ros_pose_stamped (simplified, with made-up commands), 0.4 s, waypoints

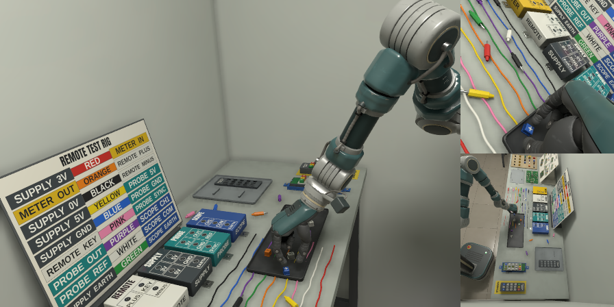R 421 -376 50, -1 0 -100, 69 -73 0, 10, tips 15 29 124, 16 64 126, 6 43 74, -10 40 66, -21 39 59. Base. Camera 1039 26 561, -70 -64 -32, -64 76 -10
pose: {position: {x: 0.4212, y: -0.3761, z: 0.0497}, orientation: {x: -0.929, y: -0.369, z: 0.004, w: 0.001}}
gripper: {position: 0.0099}
thumb: {thumb_x: 0.0151, thumb_y: 0.0289, thumb_z: 0.1243}
index: {index_x: 0.0156, index_y: 0.0643, index_z: 0.1256}
middle: {middle_x: 0.0062, middle_y: 0.0433, middle_z: 0.0742}
ring: {ring_x: -0.0101, ring_y: 0.0404, ring_z: 0.0657}
little: {little_x: -0.0209, little_y: 0.0393, little_z: 0.0594}
base: {forward: 0.0000, left: 0.0000, turn_left: 0.000}

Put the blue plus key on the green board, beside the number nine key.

pose: {position: {x: 0.4240, y: -0.3901, z: 0.0334}, orientation: {x: -0.928, y: -0.372, z: 0.004, w: 0.000}}
gripper: {position: 0.0101}
thumb: {thumb_x: 0.0150, thumb_y: 0.0290, thumb_z: 0.1243}
index: {index_x: 0.0155, index_y: 0.0646, index_z: 0.1256}
middle: {middle_x: 0.0061, middle_y: 0.0433, middle_z: 0.0740}
ring: {ring_x: -0.0101, ring_y: 0.0404, ring_z: 0.0653}
little: {little_x: -0.0206, little_y: 0.0394, little_z: 0.0595}
base: {forward: 0.0000, left: -0.0001, turn_left: 0.000}
